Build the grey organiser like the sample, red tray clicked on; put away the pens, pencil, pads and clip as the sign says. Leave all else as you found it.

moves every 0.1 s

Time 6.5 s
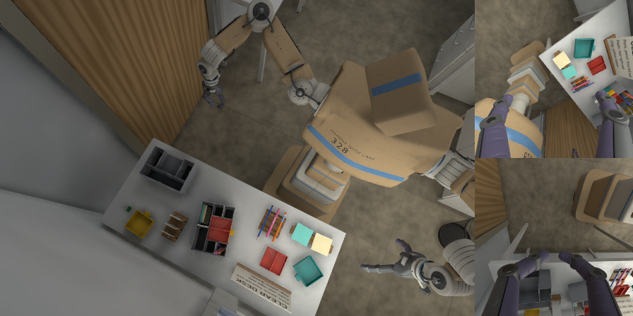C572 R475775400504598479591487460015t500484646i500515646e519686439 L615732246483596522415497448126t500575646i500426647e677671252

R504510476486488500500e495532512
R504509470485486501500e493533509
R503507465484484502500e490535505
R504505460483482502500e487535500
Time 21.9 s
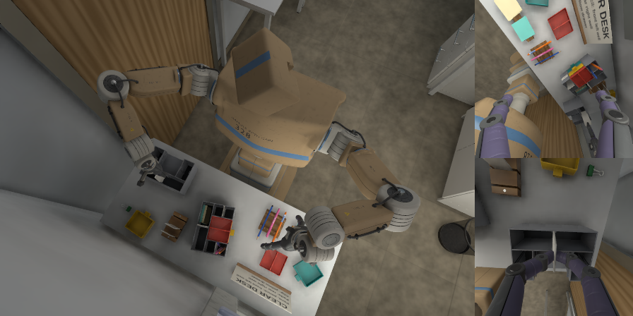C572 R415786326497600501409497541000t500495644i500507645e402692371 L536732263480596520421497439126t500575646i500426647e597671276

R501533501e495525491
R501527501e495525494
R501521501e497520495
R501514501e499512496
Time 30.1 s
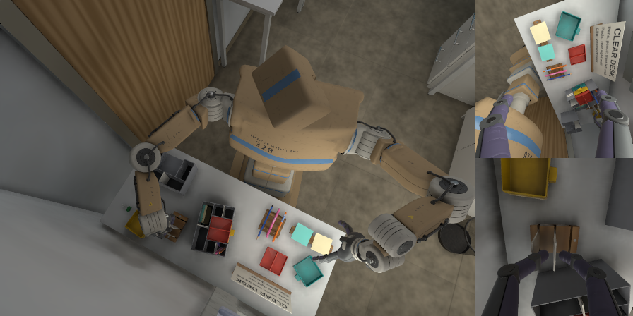C572 R428799272501600504545496589015t500484646i500516647e426707320 L574732256476596516435497424126t500575646i500426647e631671282

Rt500506500i500494500
hold
Rt500506500i500494500
Rt500506500i500494500
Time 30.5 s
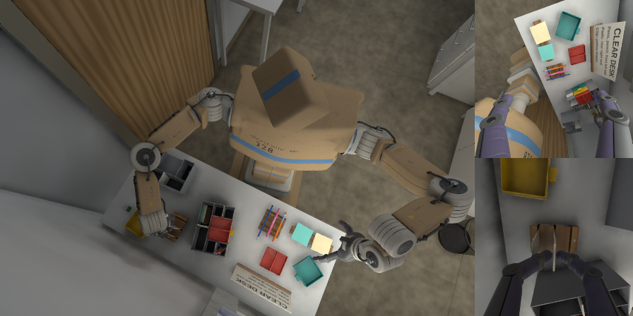C572 R428800272501600504545496589005t500489646i500511647e426707320 L574732256476596516435497424126t500575646i500426647e631671282

Rt500506500i500494500
Rt500508496i500487494
Rt500522486i500467477
Rt500533475i500453458
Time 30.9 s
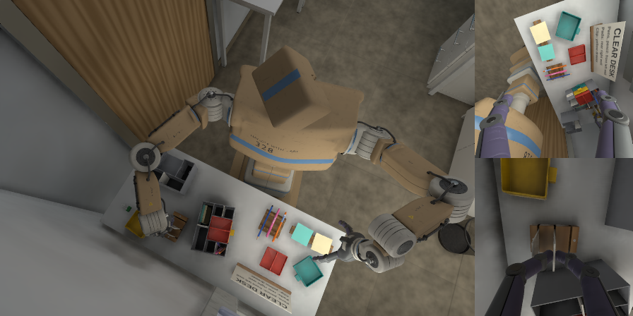C572 R428799272501600504545496589000t500493646i500507647e426707320 L574732256476596516435497424126t500575646i500426647e631671282

Rt500536472i500452454
R501496501i500451454
R501486501
R501474503499500498500
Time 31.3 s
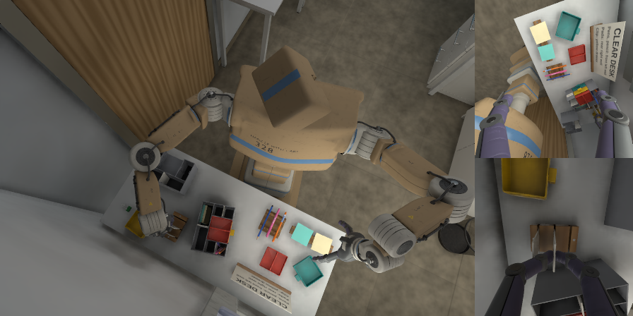C572 R428797272502600504545496589000t500494645i500506646e426706320 L574732256476596516435497424126t500575646i500426647e631671282

R499467515496500490500
R497465529493500481500
R493469545489502474500
R491474556487504471500
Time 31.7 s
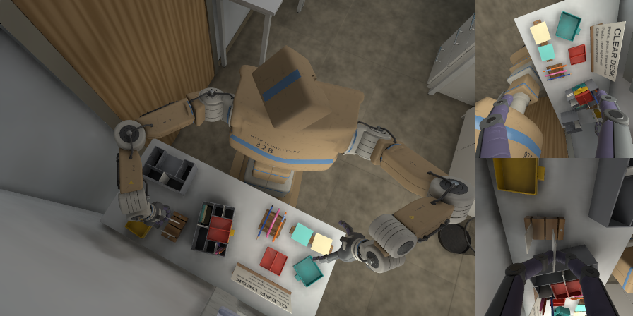C572 R427784282524597494545494589000t500495645i500507646e413702340 L574732256476596516435497424126t500575646i500426647e631671282

R490476562485506477500
R491478559486507486500
R495484544491505495500
R498490529495503501500
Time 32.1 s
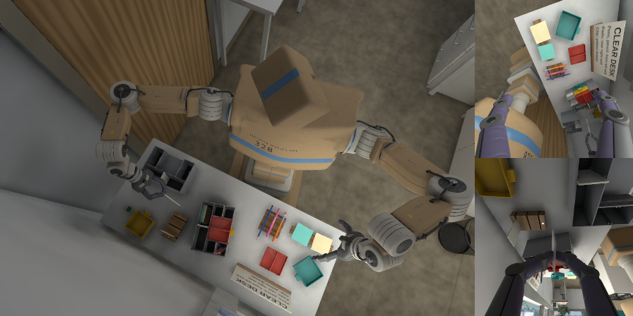C572 R423775305543586473552501585000t500495645i500507646e404712377 L573732257476596516435497424126t500575646i500426647e631671282

R499492521497503504500
R497492520498503504500
R497493520498502504500
R498493521498502504500e504507521
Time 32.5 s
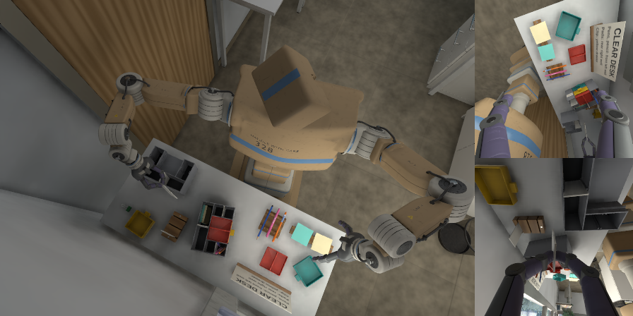C572 R422773313537587467555508583000t500495645i500507646e406717388 L573732256476596516435497424126t500575646i500426647e631671282

R497492521499502507500e505497520 Le499499500
R497491522501500511500e506488519
R497492522502499512500e506485517
R496491522502500513500e507484517
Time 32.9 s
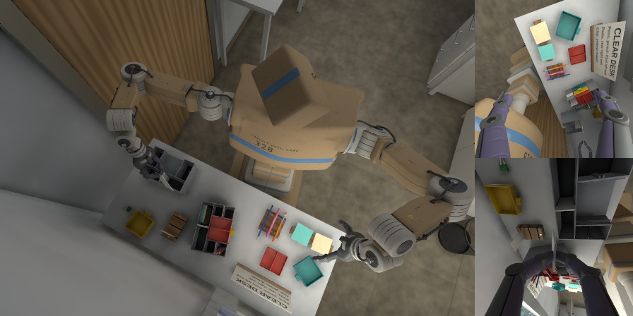C572 R420770321526590466555515582000t500495645i500507646e408714397 L573732257477596516435497424126t500575646i500426647e631671282

R495491522502500513500e508484515
R494491527505498515500e508479513
R492491531508496517500e510469510
R490492534511494518500e511464508
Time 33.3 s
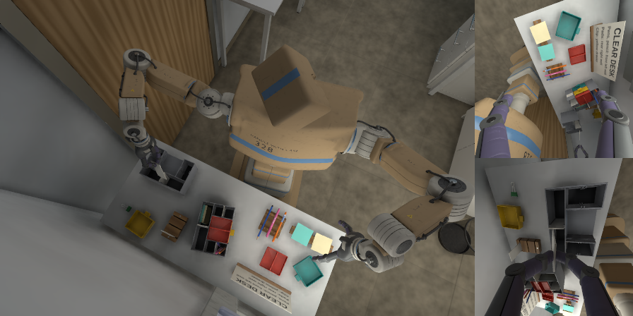C572 R416767333504596473548522585000t500495645i500507646e412705404 L573732257477596516435497424126t500575646i500426647e631671282

R485497537514494512500e512463504
R478504539517496503500e510466497
R479512530515498497500e503476488
R486518516511499496500e496488482
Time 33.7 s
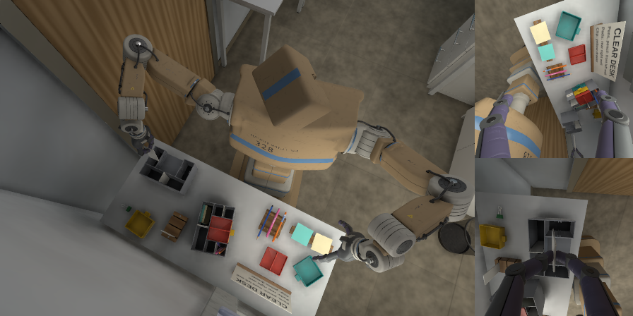C572 R407769349497600495541506591000t500495645i500507646e416691404 L574732257476596516435497424126t500575646i500426647e631671282

R494515505506500497500e494497486
hold
hold
hold
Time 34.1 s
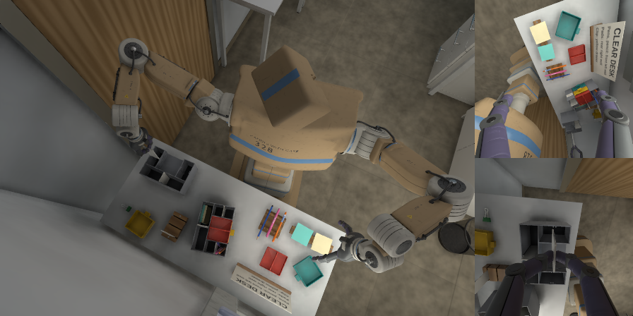C572 R406773350500600500541500591000t500495645i500507646e415690400 L573732256476596516435497424126t500575646i500426647e631671282

hold
R501499501
hold
R502499501
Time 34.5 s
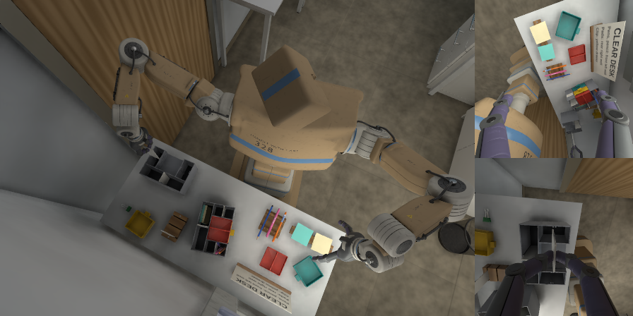C572 R406774350500600500541500591000t500495645i500507646e415690400 L573732257477596516435497424126t500575646i500426647e631671282

R502499501
hold
Rt500534474i500451453
hold
R501499501
R499502501503500499500
R497503501504500499500e494499486
